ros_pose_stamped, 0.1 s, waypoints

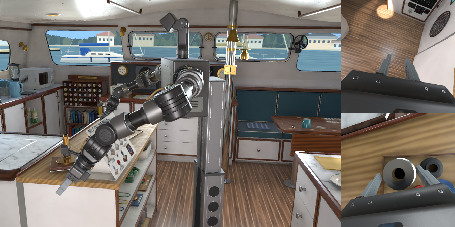R 497 -625 103, 45 -16 -88, -33 -94 0, 94. L 592 499 191, 63 -11 -77, -17 -99 0, 37. Camera 404 1560 707, -18 -96 -23, -98 18 1
right_pose: {position: {x: 0.4973, y: -0.6255, z: 0.1031}, orientation: {x: 0.956, y: -0.163, z: 0.242, w: 0.043}}
right_gripper: {position: 0.0939}
left_pose: {position: {x: 0.5917, y: 0.4988, z: 0.1915}, orientation: {x: 0.936, y: -0.080, z: 0.341, w: 0.028}}
left_gripper: {position: 0.0370}

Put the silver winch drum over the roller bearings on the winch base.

right_pose: {position: {x: 0.4976, y: -0.6260, z: 0.1032}, orientation: {x: 0.956, y: -0.159, z: 0.242, w: 0.040}}
left_pose: {position: {x: 0.5914, y: 0.4989, z: 0.1915}, orientation: {x: 0.936, y: -0.080, z: 0.341, w: 0.028}}
